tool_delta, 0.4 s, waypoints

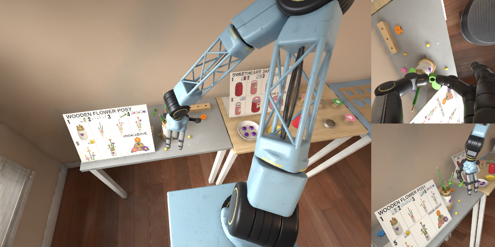R -36 766 511, -1 97 25, -19 24 -95, 13, tips 0 -21 157, 30 95 176, 0 15 159, -30 100 175. Base. Camera 980, 0 82 58, 100 0 0

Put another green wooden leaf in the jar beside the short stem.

R394459476484505447487t500504498i500500500m500494496r500500500 B500500500
